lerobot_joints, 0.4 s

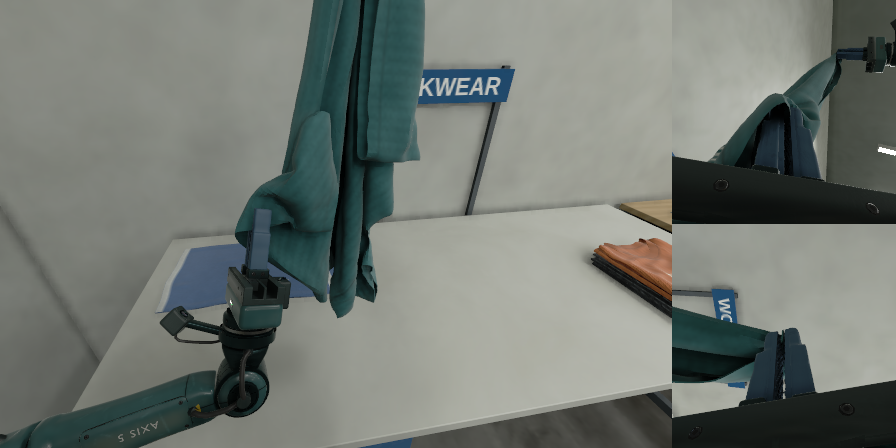R joints 151 11 -84 47 76 -77 113, 507 -99 1747, 99 3 -15, 14 24 96, 4. L joints 50 29 -79 109 -101 -72 -9, 451 37 1276, 46 -18 87, -85 -36 38, 3. Torso joints 501. Base. Head -8 30. Camera 119 -12 1454, 86 -12 -50, -14 -99 0
{"right_j1.pos": 151.2, "right_j2.pos": 10.9, "right_j3.pos": -84.3, "right_j4.pos": 47.4, "right_j5.pos": 75.7, "right_j6.pos": -76.8, "right_j7.pos": 113.1, "right_grip.pos": 4, "left_j1.pos": 50.0, "left_j2.pos": 28.9, "left_j3.pos": -79.3, "left_j4.pos": 108.9, "left_j5.pos": -100.8, "left_j6.pos": -72.0, "left_j7.pos": -9.3, "left_grip.pos": 3, "t1.pos": 501.0, "forward.pos": 0.0, "left.pos": 0.0, "turn_left.pos": 0.0, "pan.pos": -7.9, "tilt.pos": 30.0}

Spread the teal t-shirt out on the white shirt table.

{"right_j1.pos": 149.1, "right_j2.pos": 14.8, "right_j3.pos": -86.3, "right_j4.pos": 49.4, "right_j5.pos": 75.9, "right_j6.pos": -73.0, "right_j7.pos": 113.1, "right_grip.pos": 4, "left_j1.pos": 53.0, "left_j2.pos": 38.8, "left_j3.pos": -75.2, "left_j4.pos": 116.9, "left_j5.pos": -83.7, "left_j6.pos": -63.0, "left_j7.pos": -23.6, "left_grip.pos": 5, "t1.pos": 500.5, "forward.pos": 0.0, "left.pos": 0.0, "turn_left.pos": 0.0, "pan.pos": -7.9, "tilt.pos": 30.0}
